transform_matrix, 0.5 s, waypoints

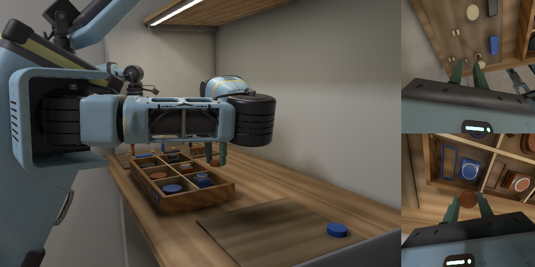R 501 -146 93, 0 0 -100, -24 97 0, 40. L 491 354 154, 0 0 -100, -64 -77 0, 24. Base. Camera -85 -843 358, 59 78 -19, 79 -61 -4
right matrix: -0.971 -0.237 0.000 0.501 -0.237 0.971 -0.005 -0.146 0.001 -0.005 -1.000 0.093; gripper: 0.040
left matrix: 0.772 -0.636 -0.004 0.491 -0.636 -0.772 0.004 0.354 -0.005 -0.001 -1.000 0.154; gripper: 0.024
base: 0.000 0.000 0.000

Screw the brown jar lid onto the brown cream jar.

right matrix: -0.823 -0.568 -0.002 0.485 -0.568 0.823 0.001 -0.067 0.001 0.002 -1.000 0.104; gripper: 0.035
left matrix: 0.772 -0.636 -0.004 0.491 -0.636 -0.772 0.003 0.353 -0.005 0.000 -1.000 0.154
base: 0.000 0.001 0.000
